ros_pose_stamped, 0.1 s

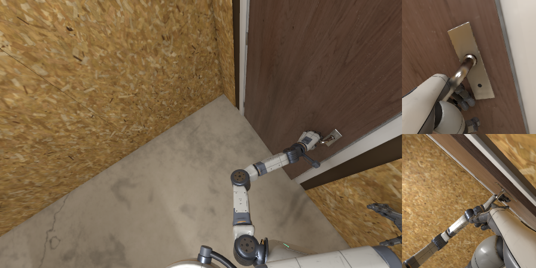R 239 -236 1154, -19 98 -5, 98 18 -4, 96, tips 15 -12 123, 21 106 124, 4 106 125, -13 107 122, -28 104 102. L 589 -97 935, 23 -47 -85, -84 34 -41, 20, tips 15 -29 124, 21 -64 125, 4 -64 125, -12 -65 122, -30 -70 109. Camera 170 227 2007, 32 24 -92, 23 -96 -17
right_pose: {position: {x: 0.2394, y: -0.2357, z: 1.1544}, orientation: {x: -0.472, y: -0.549, z: -0.430, w: 0.539}}
right_gripper: {position: 0.0960}
right_thumb: {thumb_x: 0.0149, thumb_y: -0.0121, thumb_z: 0.1230}
right_index: {index_x: 0.0211, index_y: 0.1057, index_z: 0.1242}
right_middle: {middle_x: 0.0039, middle_y: 0.1064, middle_z: 0.1253}
right_ring: {ring_x: -0.0125, ring_y: 0.1067, ring_z: 0.1216}
right_little: {little_x: -0.0282, little_y: 0.1044, little_z: 0.1022}
left_pose: {position: {x: 0.5889, y: -0.0974, z: 0.9353}, orientation: {x: 0.506, y: -0.819, z: 0.269, w: 0.029}}
left_gripper: {position: 0.0195}
left_thumb: {thumb_x: 0.0150, thumb_y: -0.0294, thumb_z: 0.1243}
left_index: {index_x: 0.0208, index_y: -0.0638, index_z: 0.1250}
left_middle: {middle_x: 0.0044, middle_y: -0.0639, middle_z: 0.1251}
left_ring: {ring_x: -0.0122, ring_y: -0.0646, ring_z: 0.1216}
left_little: {little_x: -0.0304, little_y: -0.0703, little_z: 0.1093}

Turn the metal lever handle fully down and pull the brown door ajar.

right_pose: {position: {x: 0.2397, y: -0.2360, z: 1.1545}, orientation: {x: -0.472, y: -0.549, z: -0.430, w: 0.539}}
right_thumb: {thumb_x: 0.0149, thumb_y: -0.0120, thumb_z: 0.1231}
right_index: {index_x: 0.0211, index_y: 0.1056, index_z: 0.1243}
right_ring: {ring_x: -0.0126, ring_y: 0.1067, ring_z: 0.1216}
left_pose: {position: {x: 0.5591, y: -0.0679, z: 0.9207}, orientation: {x: 0.492, y: -0.830, z: 0.258, w: 0.045}}
left_gripper: {position: 0.0198}
left_thumb: {thumb_x: 0.0146, thumb_y: -0.0290, thumb_z: 0.1245}
left_index: {index_x: 0.0208, index_y: -0.0641, index_z: 0.1246}
left_ring: {ring_x: -0.0122, ring_y: -0.0646, ring_z: 0.1215}
left_little: {little_x: -0.0283, little_y: -0.0567, little_z: 0.1078}
